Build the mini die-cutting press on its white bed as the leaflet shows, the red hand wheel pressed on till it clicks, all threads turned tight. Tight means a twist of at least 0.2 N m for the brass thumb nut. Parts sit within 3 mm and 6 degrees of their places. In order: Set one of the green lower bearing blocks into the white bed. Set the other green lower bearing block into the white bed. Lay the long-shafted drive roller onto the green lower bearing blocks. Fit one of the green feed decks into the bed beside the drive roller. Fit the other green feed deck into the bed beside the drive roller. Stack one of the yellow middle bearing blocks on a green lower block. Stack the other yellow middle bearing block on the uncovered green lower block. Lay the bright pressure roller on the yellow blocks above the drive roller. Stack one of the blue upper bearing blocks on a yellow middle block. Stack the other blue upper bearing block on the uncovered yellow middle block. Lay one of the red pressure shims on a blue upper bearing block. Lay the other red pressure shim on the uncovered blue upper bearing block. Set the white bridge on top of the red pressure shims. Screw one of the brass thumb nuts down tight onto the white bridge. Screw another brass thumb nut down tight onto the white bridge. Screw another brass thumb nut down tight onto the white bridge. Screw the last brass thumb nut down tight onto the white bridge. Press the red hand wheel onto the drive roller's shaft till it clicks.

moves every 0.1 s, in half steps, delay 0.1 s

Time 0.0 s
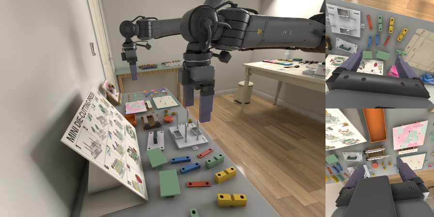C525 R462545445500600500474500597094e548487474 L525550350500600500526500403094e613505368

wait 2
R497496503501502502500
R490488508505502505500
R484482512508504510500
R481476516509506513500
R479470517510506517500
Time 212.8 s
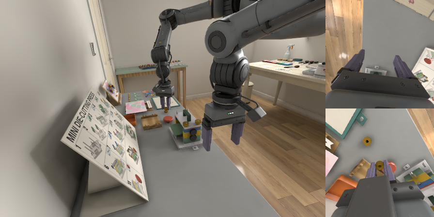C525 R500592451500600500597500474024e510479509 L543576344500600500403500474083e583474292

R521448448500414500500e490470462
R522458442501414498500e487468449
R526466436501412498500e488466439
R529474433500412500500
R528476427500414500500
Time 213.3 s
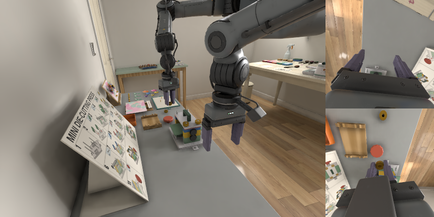C525 R506580436500600500583500555024e507469497 L543576344500600500403500474083e582474292

R531480425500418500500
R528486429500434500500
R523498440500456500500
R516508463498478499500
R506514487
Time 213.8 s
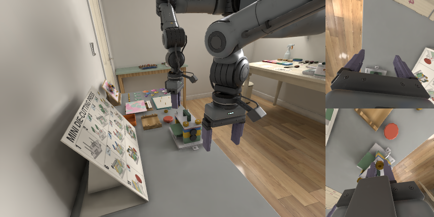C525 R514577417500600500537500593024e506464478 L543576344500600500403500474083e582474292

R500510500
hold
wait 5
R500502500
R500506500502500501500
R502510499
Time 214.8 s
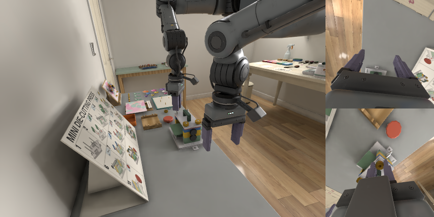C525 R514579416500600500536500593024e507466476 L543576344500600500403500474083e582474292

R502512499
R500512500
R500510500
R500510500
R500512500
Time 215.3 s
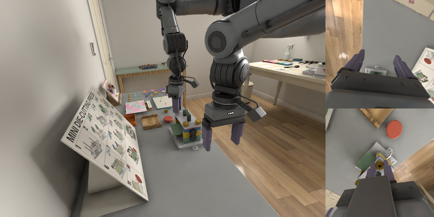C525 R514582416500600501536500593024e507468475 L543576344500600500403500474083e582474292

R498508501
R500500500
hold
hold
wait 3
R498500499500548500506
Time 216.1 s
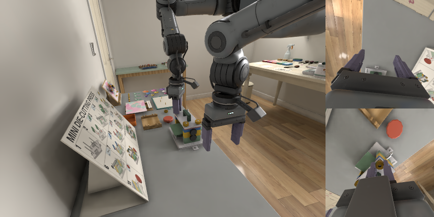C525 R514583416500600501536500593023e507469475 L543576344500600500403500474083e582474292

R498500499500598500500
R498500499500612500500
R500500500500612500500
R499500502500612500500
R499500502500612500500
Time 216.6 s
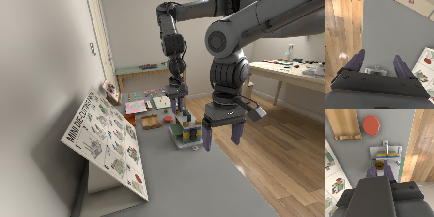C525 R514583416500600501596500529023e507476479 L543576344500600500403500474083e582474292

R499500502500614500500
R502500501500614500500e503526511
R502500501500612500500
R502500501500612500500e502516507
R502500501500614500500e500500500
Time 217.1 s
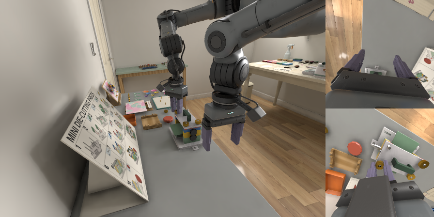C525 R514583416500600500570500429023e507484483 L543576344500600500403500474083e582474292

R502500501500614500500
R502500501500612500500e501502498
R502500499500612500500e500500500
R502500499500612500500e499494498
R502500499500614500500
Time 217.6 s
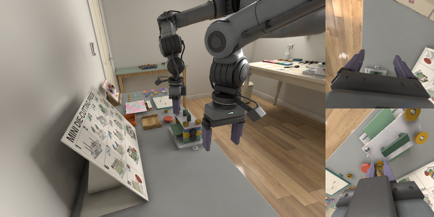C525 R513583417500600500469500405023e508485483 L543576344500600500403500474083e582474292

R502500499500614500500e500500500
R502500499500612500500e500498500
R503500497500612500500e499494496
R501500496500614500500e500500500
R501500496500614500500e499496496
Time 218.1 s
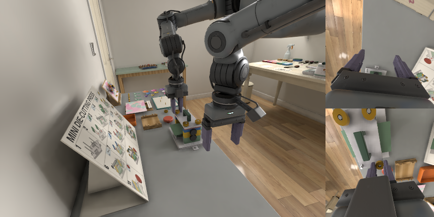C525 R514583417500600500401500483023e507484483 L543576344500600500403500474083e582474292

R501500496499612502500e500500500
R501500496499612502500e501502498
R499500498500614500500e501500498
R499500498500614500500
R499500498499604502500e503518503
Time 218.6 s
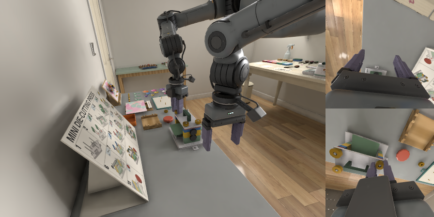C525 R514583417500600501439500580023e508485483 L543576344500600500403500474083e582474292

R499500498499564502500
R498500499499522502500
R498500499500504500500
hold
hold
R498500499500500500510
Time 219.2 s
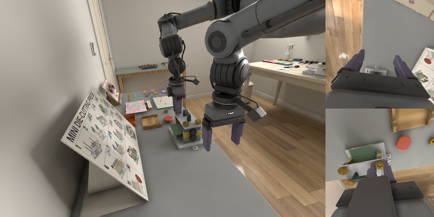C525 R514583417500600501475499597023e508487484 L543576344500600500403500474083e582474292

hold
R498500499499496502500
R498500499499486502500
R498500499500450500500
R500500500500412500500
R500500500500394500500e495470488
R500500500500390500500
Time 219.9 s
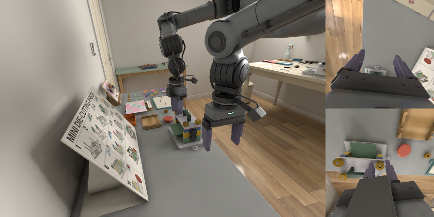C525 R514583416499600500441499581033e508485483 L543576344500600500403500474083e582474292

R501500498500390500500
R502500501500390500500
R500500500500392500500e497470487
R500500500500392500500
R500500500500390500500
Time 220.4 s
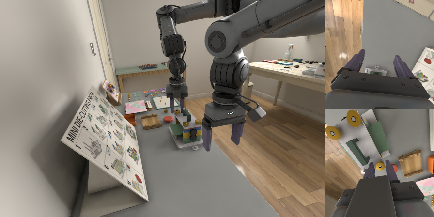C525 R514583416500600499401500489033e507477480 L543576344500600500403500474083e582474292

R500500500500390500500e499464479
R500498500500390500500
R500498500500392500500
R500500500500392500500
R500500500500390500500e500486492
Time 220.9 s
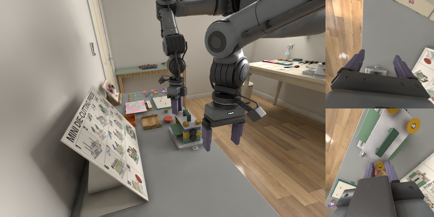C525 R514583416500600499460500408033e507469476 L543576344500600500403500474083e582474292

R500500500500390500500e501500498
R500500500500392500500e501500496
R500500500500392500500e501502498
R500500500500390500500e501500496
R500500500500390500500e500504500
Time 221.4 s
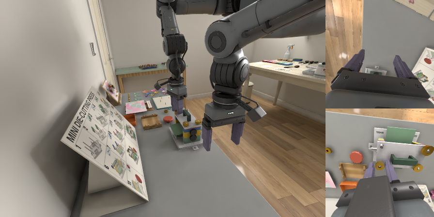C525 R514583416501600500560500420033e507467474 L543576344500600500403500474083e582474292

R500500500500392500500e501502498
R500500500500392500500e501500496
R500500500500390500500e501502498
R500500500500390500500e498496501
R500500500500390500500e500502500
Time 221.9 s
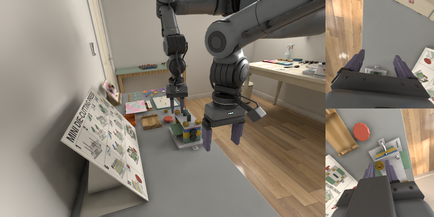C525 R514583416500600501599500512033e507467473 L543576344500600500403500474083e582474292

R500500500500392500500e501498498
R499500502500398500500e499500504
R500500500500436500500
R500500500
R500500500
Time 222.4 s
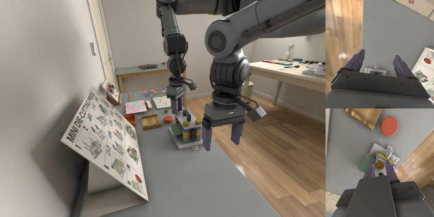C525 R514583416499600500552500585033e507467473 L543576344500600500403500474083e582474292

R500500500500500500500
hold
R500500500500500500486
hold
R500500500500502500500
R500500500500504500500
R500500500500512500500
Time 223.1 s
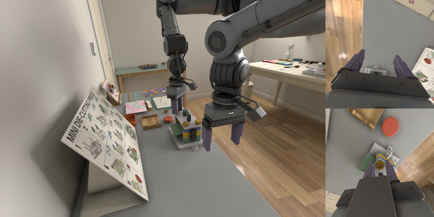C525 R514583416500600500552500586028e507467473 L543576344500600500403500474083e582474292

R500500500500550500500
R500500500500588500500
R500500500500606500495
R500500500500608500500
R502500501500608500500
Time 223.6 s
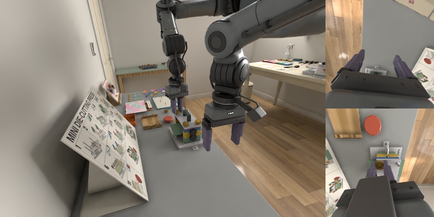C525 R514583416500600501594500534023e507472477 L543576344500600500403500474083e582474292

R502500501500610500500
R502500501498608499500
R502500501498608499500
R502500501500610500500
R502500501500610500500
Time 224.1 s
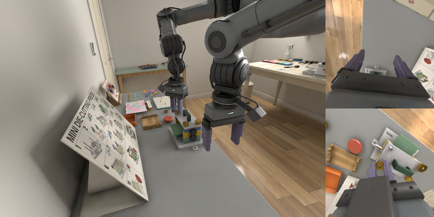C525 R514583416500600500576500435023e507481482 L543576344500600500403500474083e582474292

R502500501500608500500e504522509
R502500501500608500500e500500500
R502500501500610500500e499498502
R502500499500610500500e499494498
R502500499500608500500
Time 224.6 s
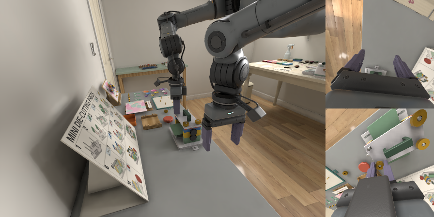C525 R514583416500600500481500402023e508485483 L543576344500600500403500474083e582474292

R502500499500608500500e500500500
R502500499498610499500e499496502
R502500499500610500500e501504504
R502500499500610500500e500500500
R502500499500608500500e500500500
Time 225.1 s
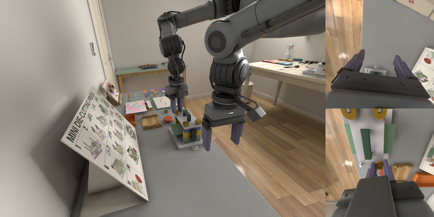C525 R514583417500600500406500467023e508486483 L543576344500600500403500474083e582474292

R501500498500608500500e499496496
R501500498499610502500e499496496
R501500498499610502500e499494496
R501500498500608500500
R501500498500608500500e504522507
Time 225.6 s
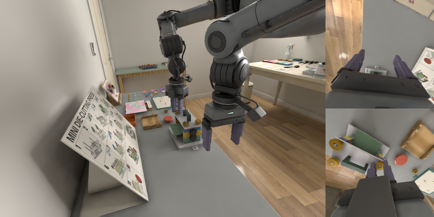C525 R514583417500600500424499565023e507484483 L543576344500600500403500474083e582474292

R501500498500602500500
R500500500500564500500
hold
hold
hold
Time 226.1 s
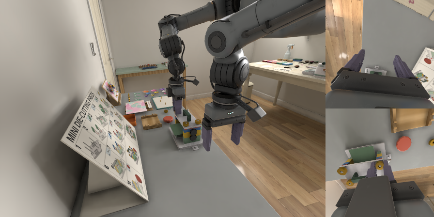C525 R514583416500600501474499597023e508489484 L543576344500600500403500474083e582474292

R500500500500500500510
hold
R500500500500496500500
R500500500500488500500
R500500500500450500500e496480493
R500500500500410500500
R499500498500394500500
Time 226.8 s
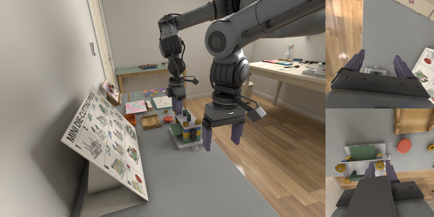C525 R514583417500600501457499590033e508487484 L543576344500600500403500474083e582474292

R501500498500392500500
R500500500500392500500e496472493
R499500502500390500500
R500500500500390500500e496470491
R500500500500390500500
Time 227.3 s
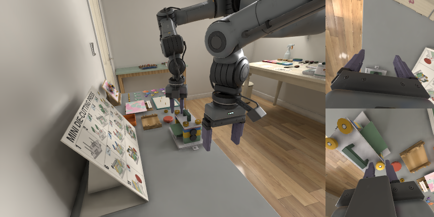C525 R514583416499600500400499509033e507480481 L543576344500600500403500474083e582474292

R500498500500392500500e498466485
R500500500500392500500
R500500500500390500500
R502500501500390500500e499468479
R500500500500390500500
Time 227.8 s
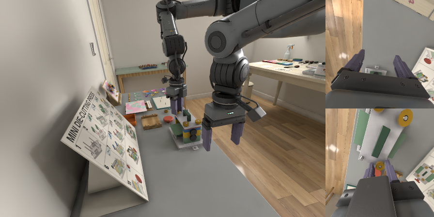C525 R514583416500600500443500418033e506472477 L543576344500600500403500474083e582474292

R498498499500392500500e501486490 Le500502500
R500500500500392500500
R502500501500392500500e501498496
R500500500500390500500e501500498
R500500500500390500500e500502500
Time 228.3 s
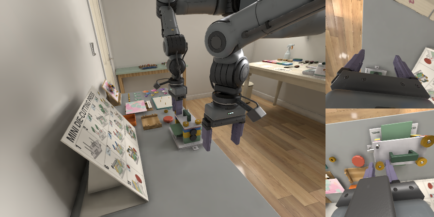C525 R514583416500600500543500410033e507467474 L543576344500600500403500474083e583474292

R500500500500390500500e501502498
R500500500500392500500e501500498
R500500500500392500500e501502498
R500500500500390500500e501498496
R500500500500390500500e500502500
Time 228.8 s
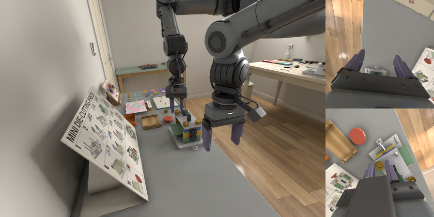C525 R514583416500600500600500492033e507467474 L543576344500600500403500474083e582474292

R499500502500390500500e500498500
R499498502500392500500e500496500
R500500500500400500500
R501500498500436500500
hold
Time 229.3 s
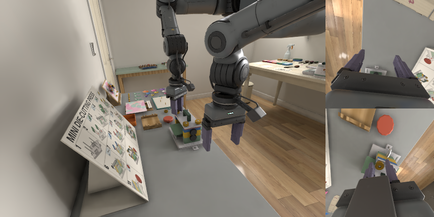C525 R514583417500600500558500581033e507466473 L543576344500600500403500474083e582474292

hold
hold
R500502500500500500486
R500500500500502500500
hold
R500500500500512500500
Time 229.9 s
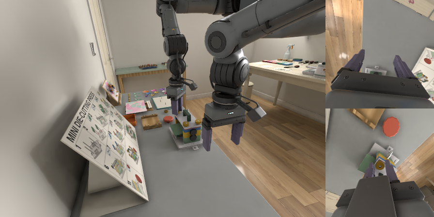C525 R514583416500600500550500586029e507465472 L543576344500600500403500474083e582474292

R500500500500550500500
R500500500500590500500
R500500500500606500495
R500500500500608500500
R500500500500610500500
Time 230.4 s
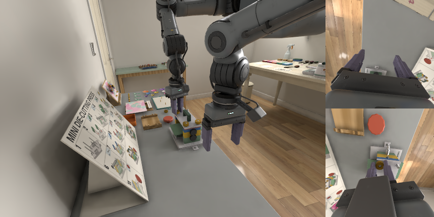C525 R514583416500600501589500545023e507470475 L543576344500600500403500474083e583474292

R502500501500610500500
R502500501500608500500
R502500501500608500500
R502500501500610500500e502524515
R502500501500610500500
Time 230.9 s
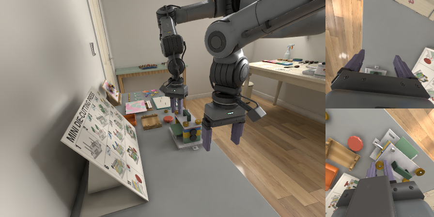C525 R514583416500600500583500445023e507480480 L543576344500600500403500474083e583474292

R502500501500608500500
R504500501500608500500
R504500501500608500500e501504504
R504502499500608500500
R502502499500610500500e500500500
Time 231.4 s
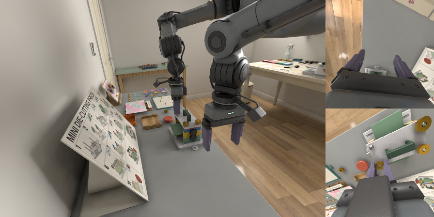C525 R514583416500600500494500400023e508485483 L543576344500600500403500474083e582474292

R502502499500610500500e499494498
R502502499500608500500e500502500
R502502499499608502500e500502500
R502502499499608502500e500500500
R502502499500610500500e500498500
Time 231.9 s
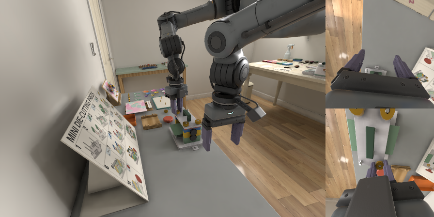C525 R514583417500600500410500456023e508485483 L543576344500600500403500474083e582474292

R501502498498610499500e501506502
R501502498500608500500e500500500
R501502498500608500500e500500500
R501502498499610502500
R501502498499610502500
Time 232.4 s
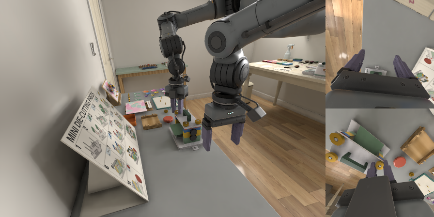C525 R514583417500600500417500556023e508486483 L543576344500600500403500474083e582474292

R501502498500602500500e505522505
R501502498500562500500
R500500500500520500500
hold
hold
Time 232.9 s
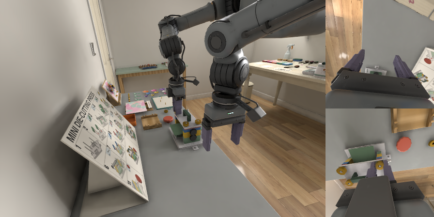C525 R514583417499600501472499596023e509490484 L543576344500600500403500474083e582474292

R500500500500500500510
hold
R500500500500498500500
R500500500500488500500
R500500500500448500500
R498500499500408500500
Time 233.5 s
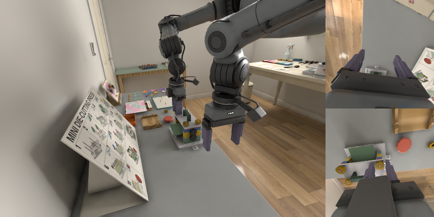C525 R514583417499600501463499593033e509490484 L543576344500600500403500474083e583474292

R498500499500392500500e494472492
R501500498500390500500
R500500500500390500500
R500500500500390500500e496472493
R500500500500390500500
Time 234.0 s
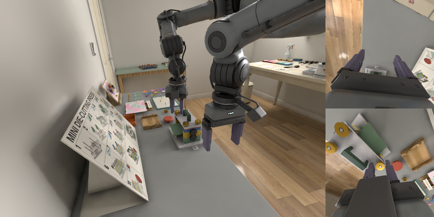C525 R514584416499600500401499517033e507484482 L543576344500600500403500474083e583474292

R500500500500390500500e497470489
R502500501500388500500
R500500500500390500500
R500500500500390500500e499466481
R500500500500388500500
